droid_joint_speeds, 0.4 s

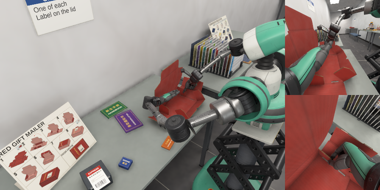R joints 96 34 -114 104 52 -78 159, 525 -113 48, 27 32 -91, 36 -91 -21, 0, tips 18 39 125, 17 50 124, 7 45 63, -10 43 56, -22 42 51. L joints 63 54 -71 82 144 -72 -58, 431 137 119, -48 -49 -73, -32 87 -37, 27, tips 56 -104 74, 26 -138 103, 5 -153 102, -18 -144 98, -40 -123 85. Torso joints 251. Base. Camera -134 970 930, 58 -56 -59, -72 -69 -6

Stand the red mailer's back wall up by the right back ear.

[0.00, 0.00, 0.00, 0.00, 0.00, 0.00, 0.00, 1.00, 0.000, 0.000, 0.000, 0.000, 0.000, 0.000, 0.000, 0.000, 0.000, 0.000, 0.000, 0.000, 0.000, 0.000, 0.000, -0.17, -0.19, -0.09, -0.33, 0.01, 0.02, -0.32, 0.71, 0.000, 0.000, 0.000, 0.000, 0.000, 0.000, 0.000, 0.000, 0.000, 0.000, 0.000, 0.000, 0.000, 0.000, 0.000, 0.000, 0.000, 0.000, 0.000]
